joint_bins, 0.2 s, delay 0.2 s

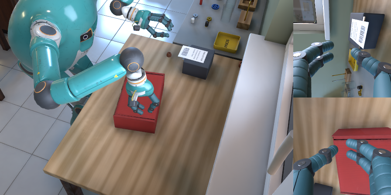R joints 103 84 -40 89 91 -106 -158, 572 -372 141, 17 3 -99, -97 -15 -17, 14, tips 0 -16 145, 12 15 147, -12 15 147. L joints 152 47 -106 140 -143 102 -52, 518 37 160, 97 -3 -25, -25 1 -97, 30, tips 0 24 145, 12 -22 147, -12 -23 147. Torso joints 302. Base. Camera 798 -972 1000, -22 59 -78, 94 35 0

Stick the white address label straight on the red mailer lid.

128 128 128 128 128 128 128 28 128 128 128 128 128 128 128 128 128 126 117 109 118 118 121 142 60 128 128 128 128 128 128 128 128 128 128 128 128 128
